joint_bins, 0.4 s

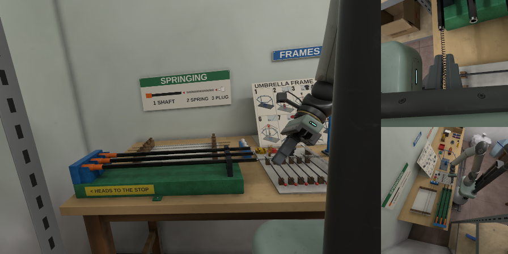R joints -9 10 -14 144 47 62 54, 272 122 74, -28 64 -71, 94 4 -34, 4. Torso joints 378. Camera -229 264 289, 96 15 -22, 13 -99 -9

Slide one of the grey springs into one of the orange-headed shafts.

118 127 138 128 140 121 137 35 128
